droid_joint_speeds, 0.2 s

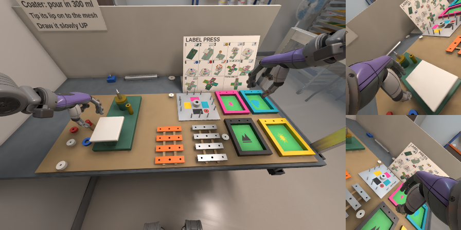R joints 68 65 -12 120 71 -91 21, 480 -302 228, -1 0 -100, 97 25 -1, 39, tips 15 20 124, 24 74 125, 6 73 125, -10 40 66. L joints 94 84 -69 126 69 -54 29, 461 285 127, 0 -1 -100, -95 31 0, 52, tips 15 -13 124, 24 -80 126, 6 -80 125, -10 -40 66. Torso joints 389. Base. Head -3 50. Camera 177 -3 464, 65 -3 -76, -4 -100 0

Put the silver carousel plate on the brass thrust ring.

[0.02, 0.00, 0.00, 0.00, 0.00, -0.01, 0.00, 0.59, 0.000, 0.000, 0.000, 0.000, 0.000, 0.000, 0.000, 0.000, 0.000, 0.000, 0.000, 0.000, 0.48, -0.76, -0.39, 0.00, -0.47, -0.46, 0.73, 0.46, 0.000, 0.000, 0.000, 0.000, 0.000, 0.000, 0.000, 0.000, 0.000, 0.000, 0.000, 0.000, -0.003, 0.000, 0.000, 0.00, 0.00, 0.00]
